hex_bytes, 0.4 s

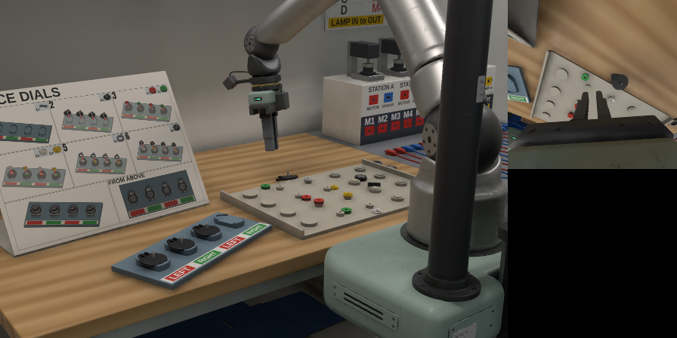R 38 406 1499, 10 99 -14, 36 10 93, 14. Base. Camera 507, 0 29 96, 100 0 0

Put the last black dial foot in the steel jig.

7F3AE18A18217A1DD2E01800800800
